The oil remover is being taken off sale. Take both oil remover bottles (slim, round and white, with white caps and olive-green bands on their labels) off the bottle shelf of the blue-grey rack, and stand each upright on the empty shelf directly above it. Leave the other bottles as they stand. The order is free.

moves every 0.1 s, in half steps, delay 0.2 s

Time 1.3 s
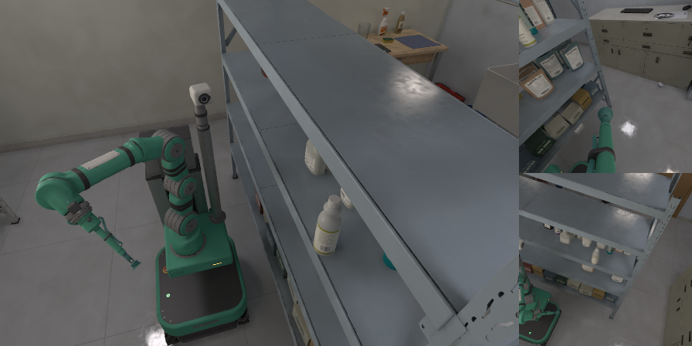C542 R412699374566565462447505415040e418668478

hold
R506498498500498500500
R513496499499496498500
R529494498497492495500
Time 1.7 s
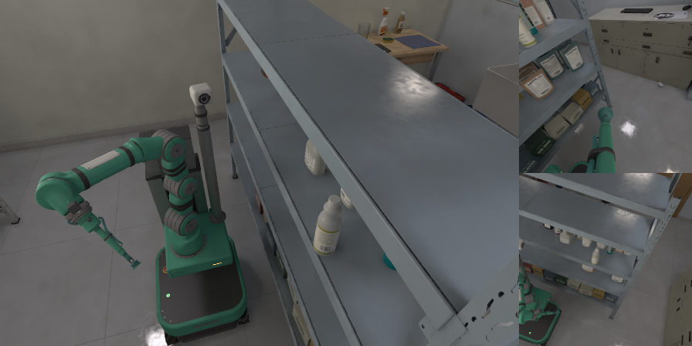C542 R412699374566565463447505415040e418668478

R548490497496488493500
R568486499496482491500
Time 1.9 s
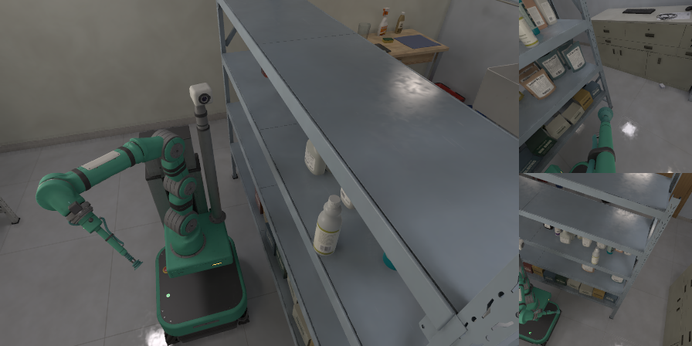C542 R415698374568564463449505414040e418668478

R585480500494478487500
R594480502495476484500
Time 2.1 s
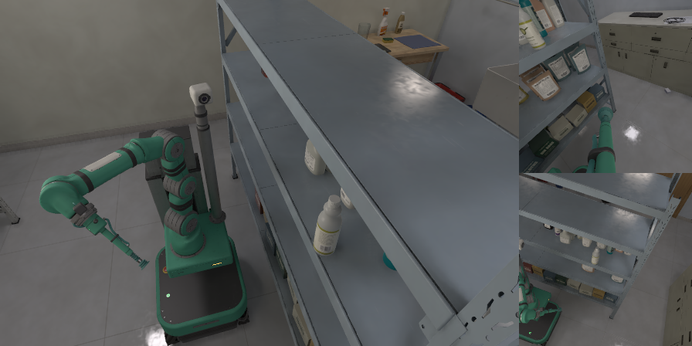C542 R421697374571561466454505412040e418668479

R598478504495474484500
R598478504495472482500
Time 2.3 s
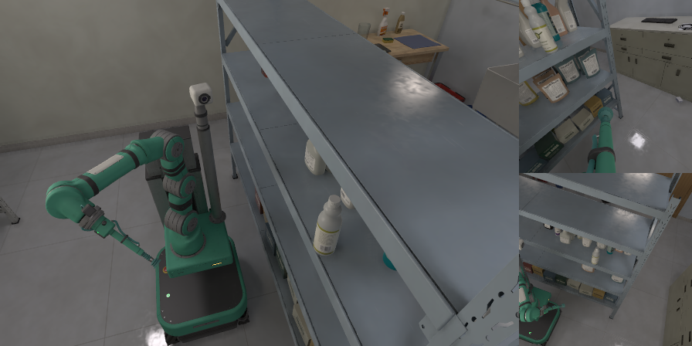C542 R431695374577557472462505408040e417668479

R599478506497472481500
R599478506497472481500
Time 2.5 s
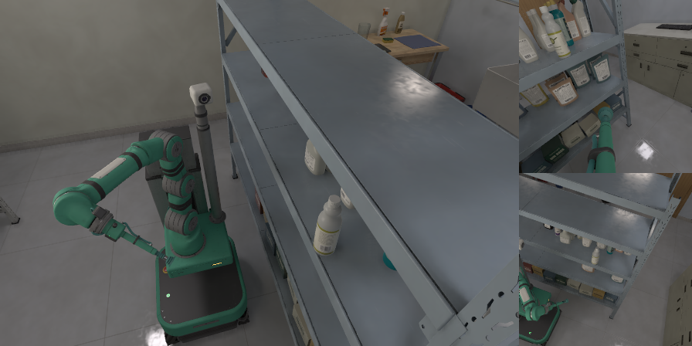C542 R442693374583552479472506404040e416668478

R599476506494472480500
R598476504494474480500
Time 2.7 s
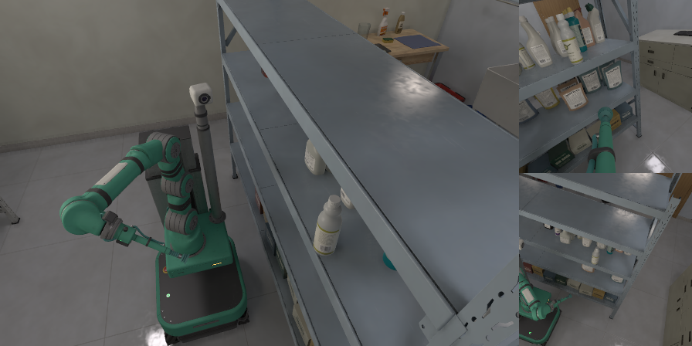C542 R453691375588546488483507402040e415668476

R598476504496474479500
R598478504495474477500
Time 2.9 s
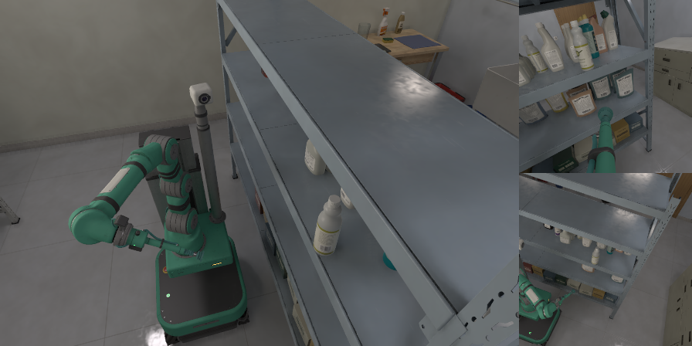C542 R464688376592540497494505400040e414668472

R596478502492476477500
R598476504492480477500
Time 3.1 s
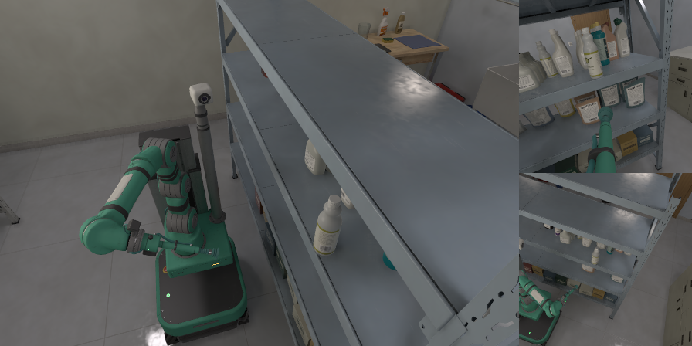C542 R475686376594533506505504400040e413669468

R598478504492482477500
R596476502490484473500
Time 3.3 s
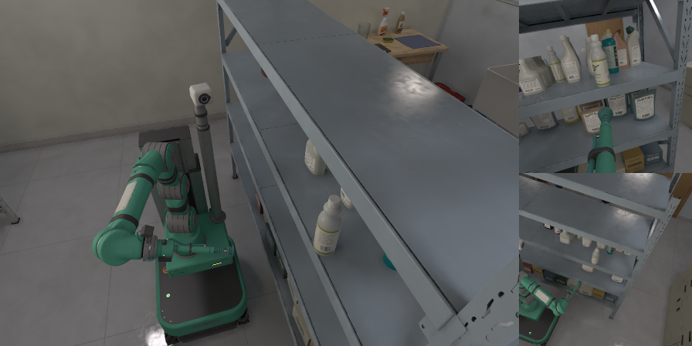C542 R486683376596525514514500401040e414669463

R594476502490486473500
R583478504492490477500
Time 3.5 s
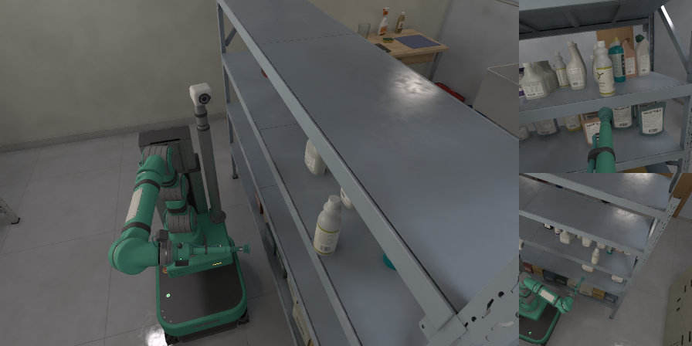C542 R497681377596518520521495402040e415670459

R569480503494494480500
R550486504495498484500
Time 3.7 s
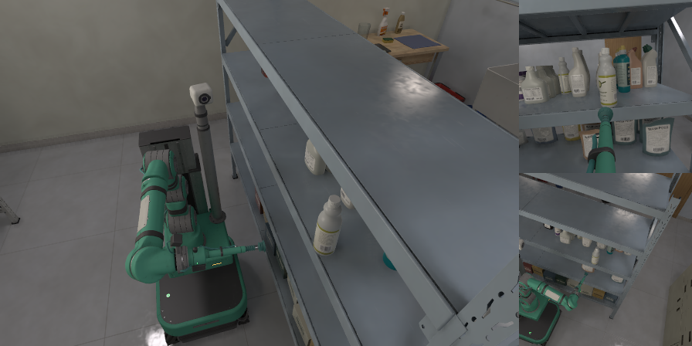C542 R507678377596509525526490404040e417671454

R532490501496500491500
R516494502498500494500
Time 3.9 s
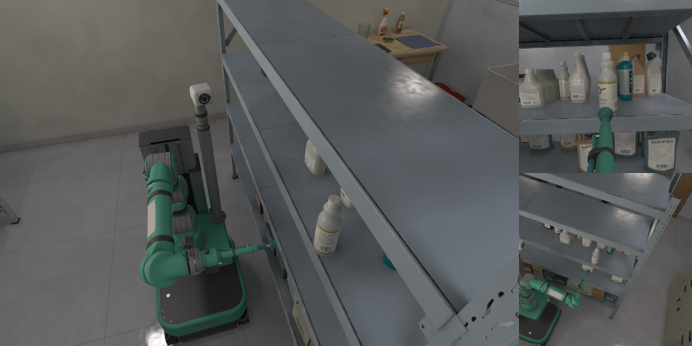C542 R515677377596503527527486405040e419672451

hold
hold
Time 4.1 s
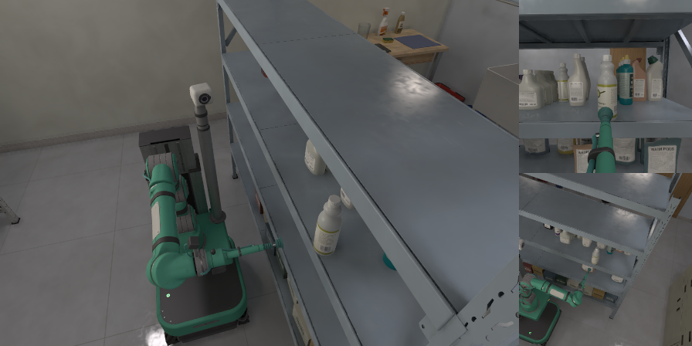C542 R518676378596501527527484405040e420672450

hold
hold
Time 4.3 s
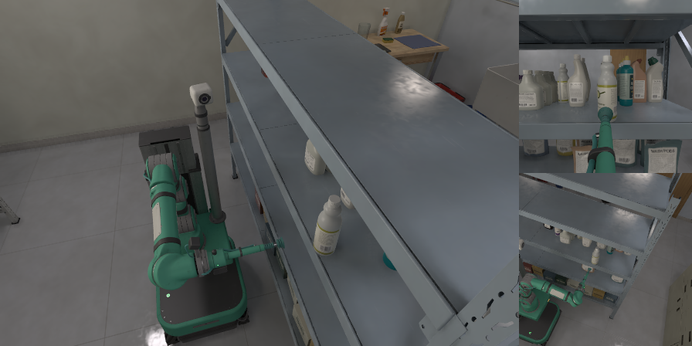C542 R518676378596500527527484405040e420672450

hold
R497496499
hold
R498498501
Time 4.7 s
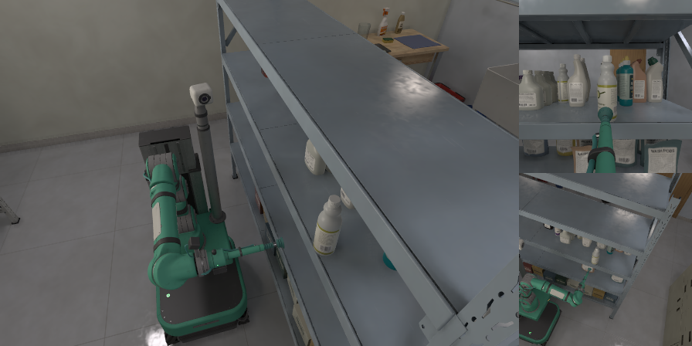C542 R518676378596500527526484405040e420672450

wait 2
R507498503500500500460
R515498505
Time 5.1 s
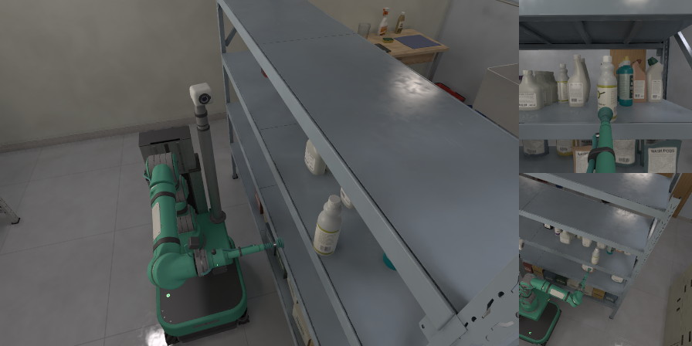C542 R518676378596500527526484405040e420672450

R530496507
R546494509500498500500
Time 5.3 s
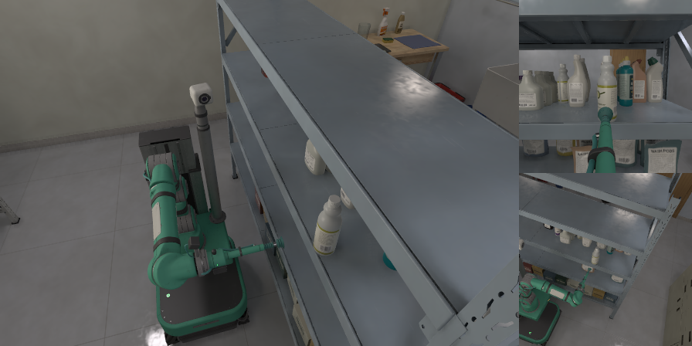C542 R518676378596500527526484405040e420672450

R559492510
R564490511
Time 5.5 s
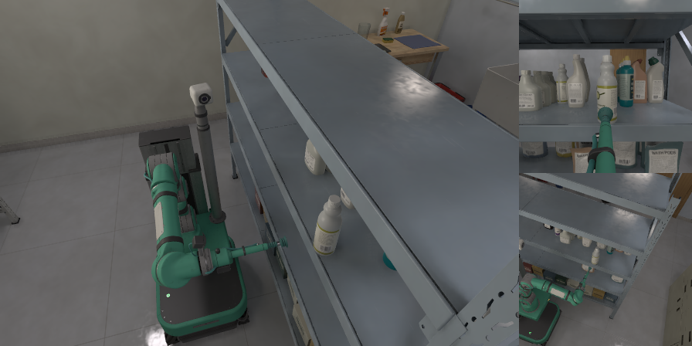C542 R521676379596500527527484405000e421672450

R559492514
R551496512
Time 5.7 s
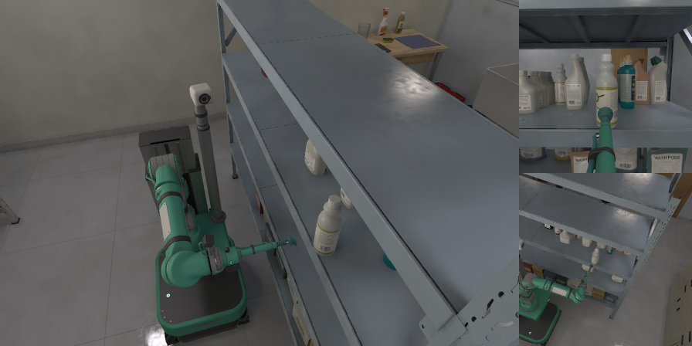C542 R528675380596500528528484405000e422672449

R538496511
R524498508
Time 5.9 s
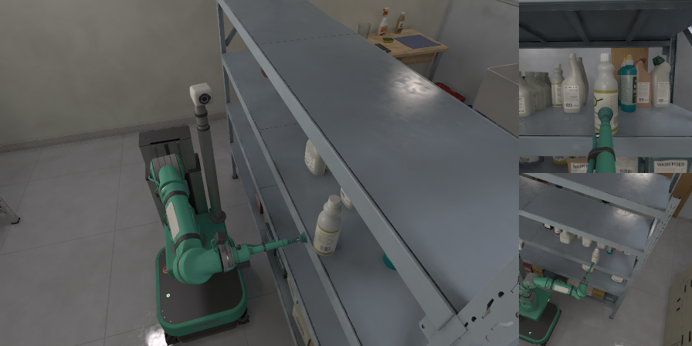C542 R535674381596500528528484405000e424673448

R513498506
R509498503
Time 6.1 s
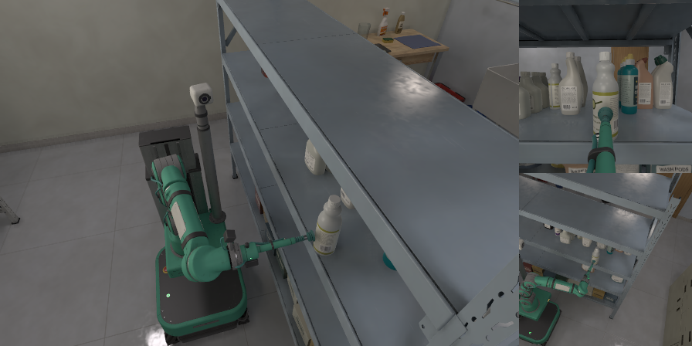C542 R540674382596500528528484405000e425673448

hold
hold
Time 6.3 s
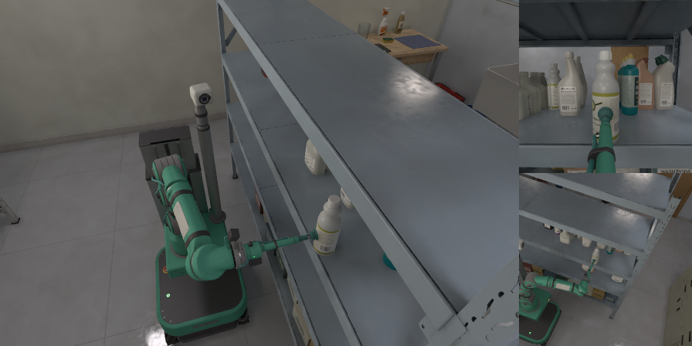C542 R541674383596500528527484405000e426673448

R502500503500500500500
hold
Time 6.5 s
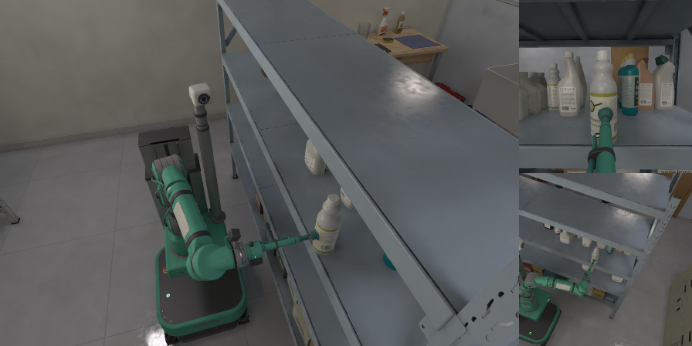C542 R542674383596500528527484405000e426673448

R502498503
R502490503
R499480503
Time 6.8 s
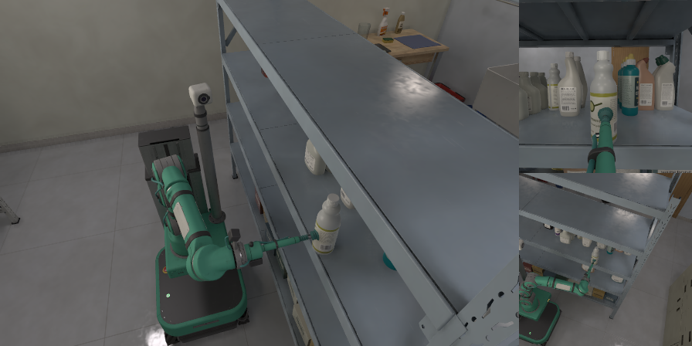C542 R542674383596500528528484405000e426673448

R486476500
R468478499
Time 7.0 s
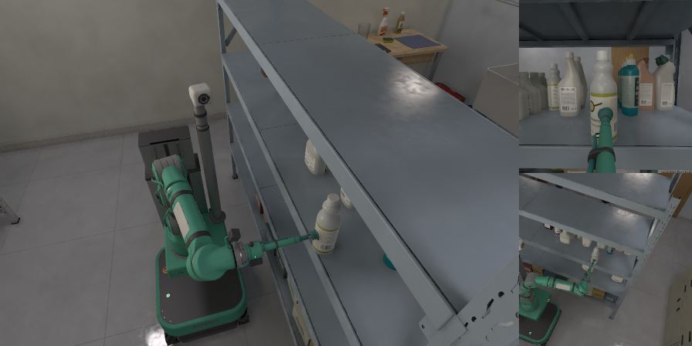C542 R542673383596500528528484405000e426673448

R451478501
R437474502
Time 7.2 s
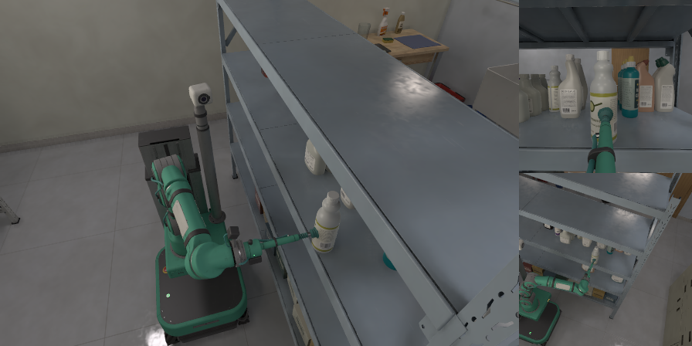C542 R540671382596500528528484405000e426673448

R435460506
R443444511
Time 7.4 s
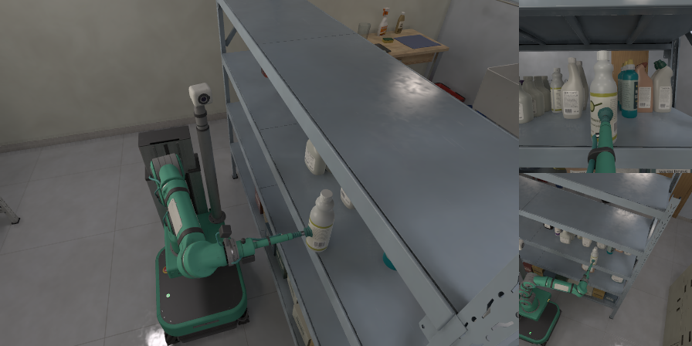C542 R535669382596500528528484405000e424672450

R453424516
R463410519
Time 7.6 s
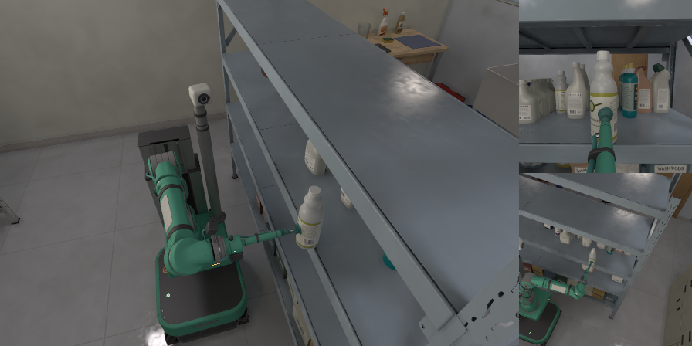C542 R527665382596500528527484405000e422671452

R475402523
R483402525
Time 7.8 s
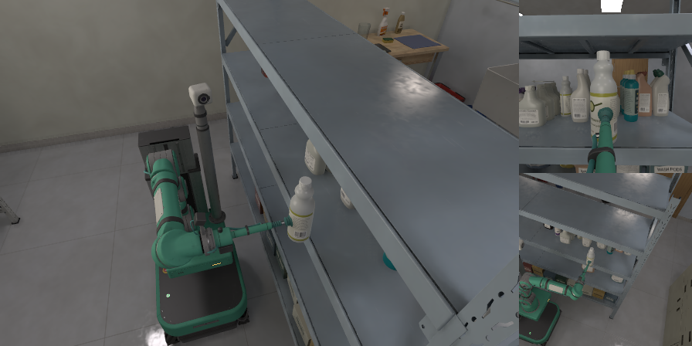C542 R522657384596500528528484405000e420670453

R489414524
R494430520
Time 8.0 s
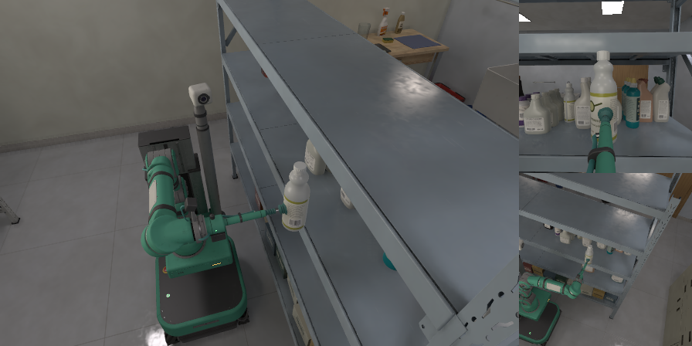C542 R518646386596501528528484405000e419670454

R498452516
R500470512
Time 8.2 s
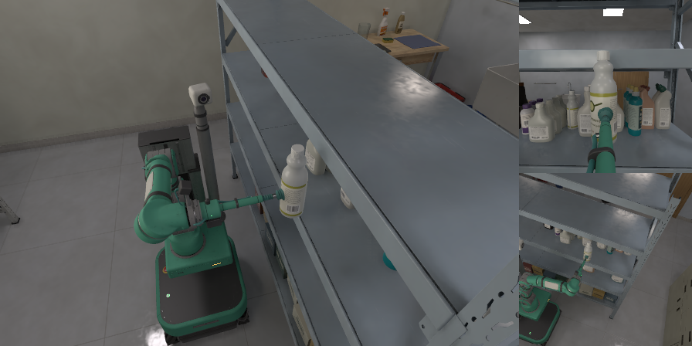C542 R517637388596501528528484405000e419670454

R502486506
hold
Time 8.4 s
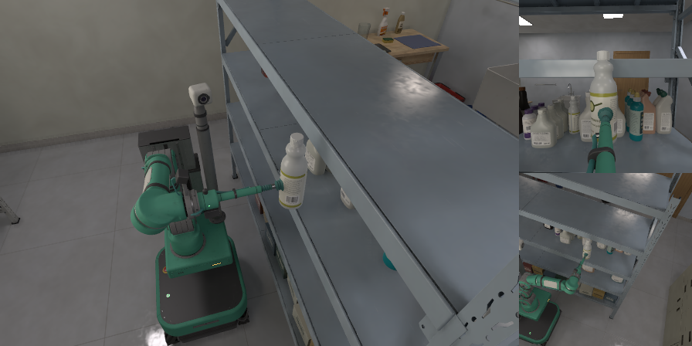C542 R516631390596501528528484405000e419670453

hold
hold
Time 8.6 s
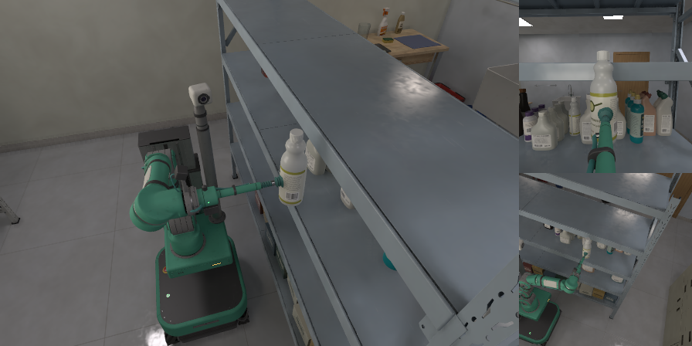C542 R516630391596500528528484405000e419670453

hold
R504498502
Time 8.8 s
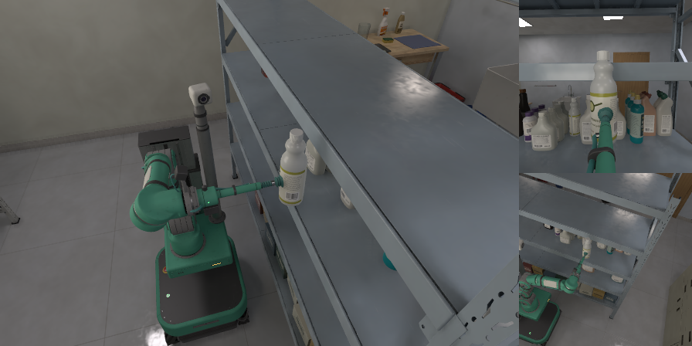C542 R516630390596500528528484405000e419670453

R505498504
hold
R503498505
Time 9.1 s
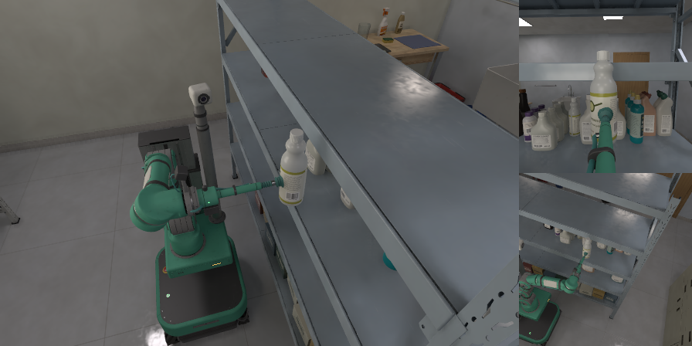C542 R516630390596500528528484405000e419670453

hold
hold
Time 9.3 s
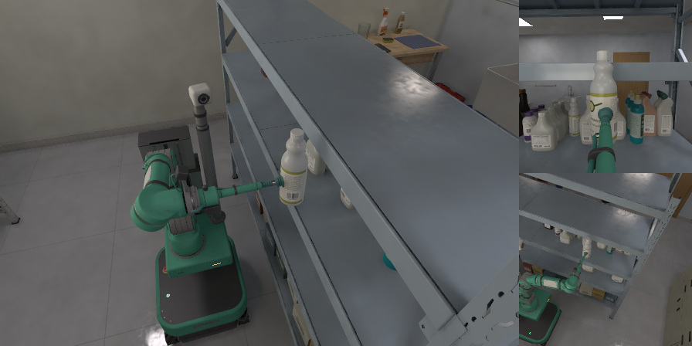C542 R516630391596500528528484405000e419670453

hold
R502490503e500492500
R502480503e500480500
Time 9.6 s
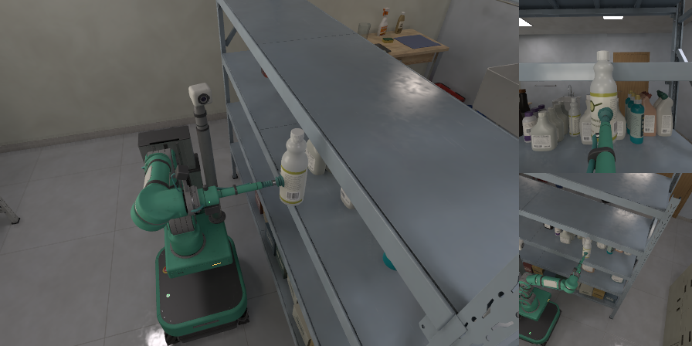C542 R516630391596500528528484405000e419670453

R502470503e498470501
R501462502e500462500
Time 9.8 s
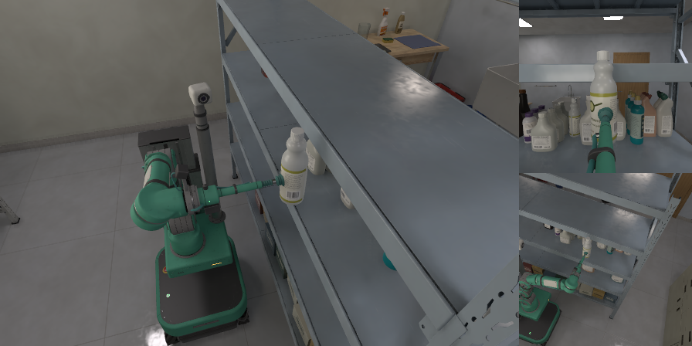C542 R516628391596500528528484405000e420669453

R501454502e499458498
R502446503e501458497
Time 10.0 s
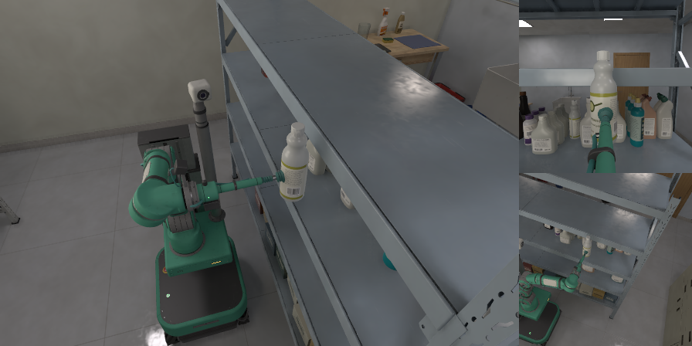C542 R516625391596500528528484405000e420666453

R502450503e499458498
R502456503e498458501
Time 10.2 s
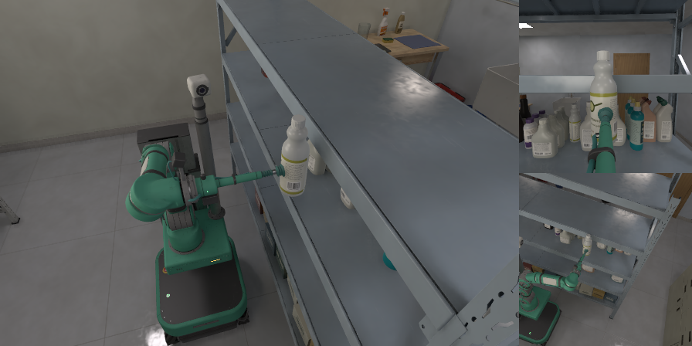C542 R516619391596500528528484405000e420662453

R502460503e499458503
R502460503e499458503
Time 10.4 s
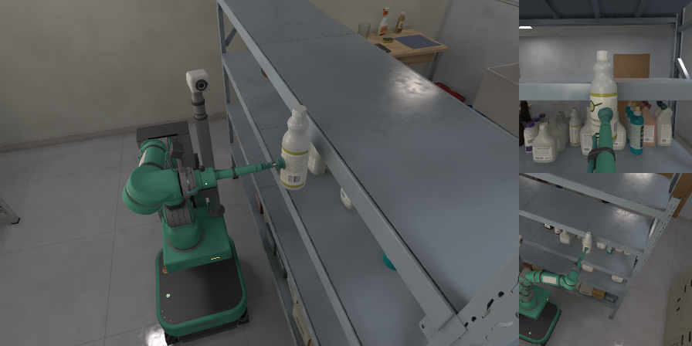C542 R516614391596500528528484405000e420657452

R502458503e498458501
R502458503e498458501
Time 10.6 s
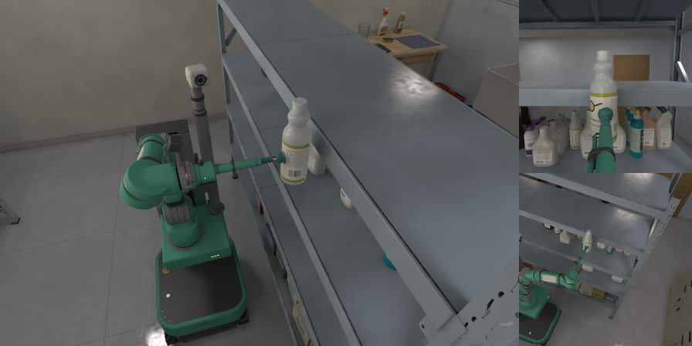C542 R516610391596500528528484405000e420653452

R502458503e498458501
R502456503e498458501
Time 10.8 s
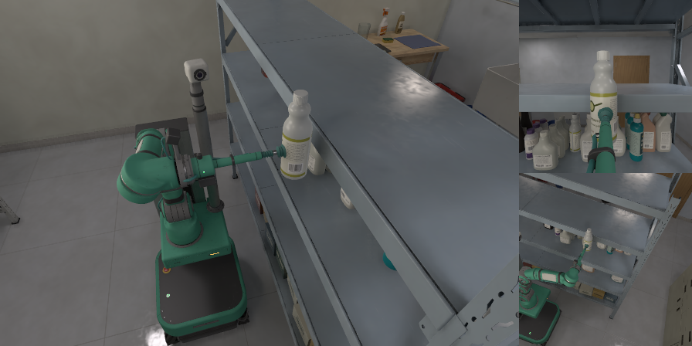C542 R516605391596500528528484405000e420648452

R502458503e499458503
R502460503e499458503
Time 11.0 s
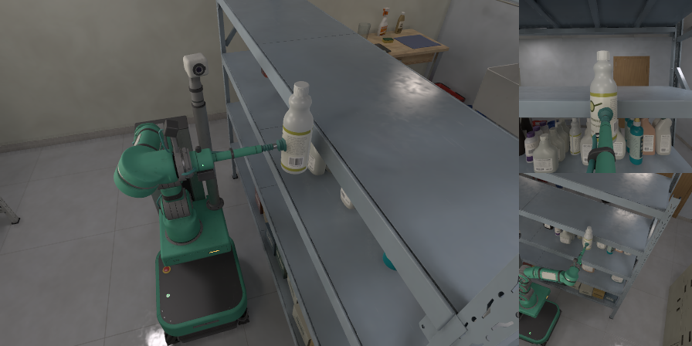C542 R516600391596500528528484405000e420644452

R502458503e498458501
R503458505e498458501
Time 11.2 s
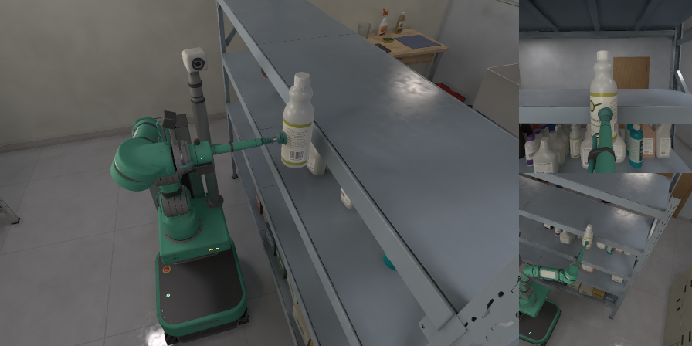C542 R516596391596500528528484405000e420639452

R503460505e499458503
R502458503e498458501
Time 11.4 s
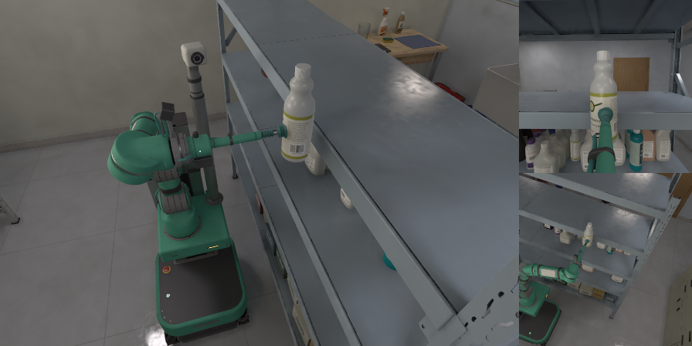C542 R516591391596500528528484405000e420635452

R502458503e498458501
R502460503e498458501
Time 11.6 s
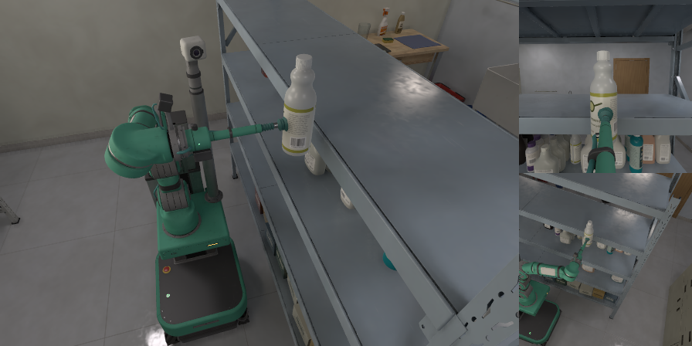C542 R516587391596500528528484405000e420630453

R502458503e498458501
R502460503e499458503
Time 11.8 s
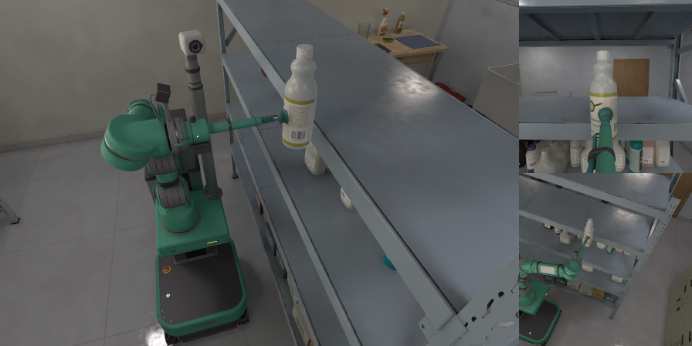C542 R516583391596500528528484405000e420626452

R502468503e497458507
R503480505e497468507
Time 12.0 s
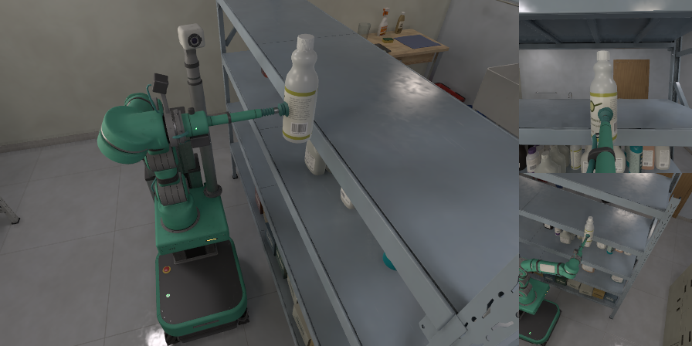C542 R516578391596500528528484405000e420621452

R503490505e498486504
R502496503e500498500
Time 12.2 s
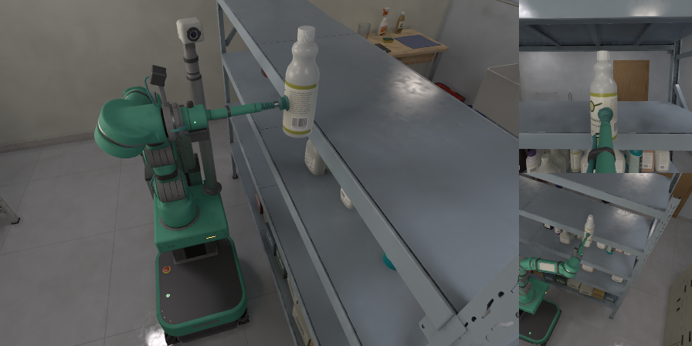C542 R516575390596500528528484405000e420616453

Re499500498
hold
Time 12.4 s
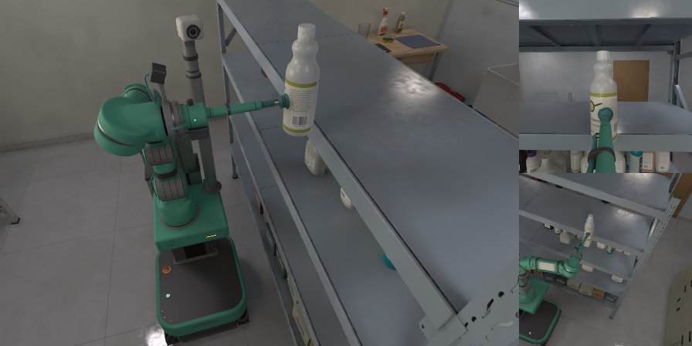C542 R516575391596500528528484405000e420615454

hold
R510498508
R519498511
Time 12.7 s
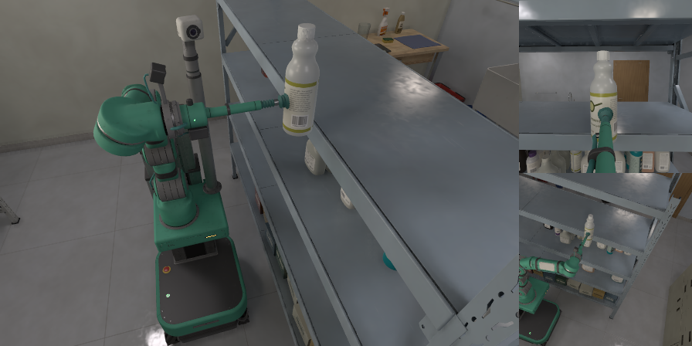C542 R516575391596500528528484405000e420615453

R535498518
R553498523
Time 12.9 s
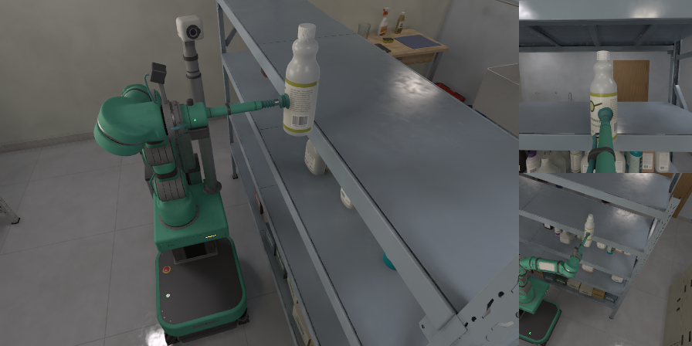C542 R517575391596500528528484405000e420615454

R570498531
R581498538
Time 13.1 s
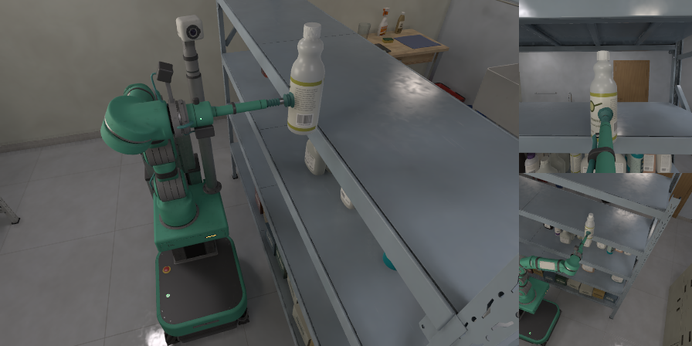C542 R520575392596500528528484405000e420615454

R585500540500500500500
R587500539
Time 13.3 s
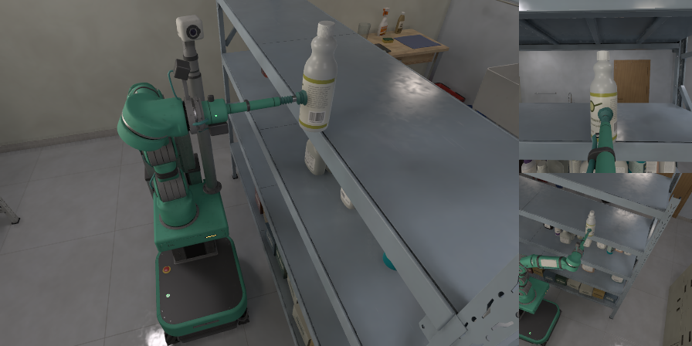C542 R528575395596500529528484405000e422615455

R577504534
R562510529
